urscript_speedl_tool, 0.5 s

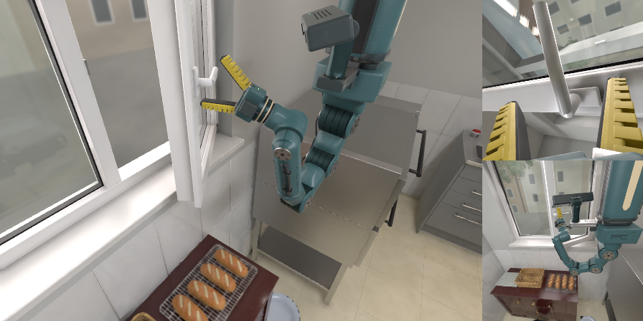R -66 202 612, -89 -42 19, -42 91 2, 92. Base. Camera 1972, 2 58 81, 100 -4 0

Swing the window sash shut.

speedl(in_tool([-0.030, 0.026, 0.039, 0.00, 0.00, -0.02]), a=5)
rq_move(0)
set_base([0.000, 0.000, 0.000])
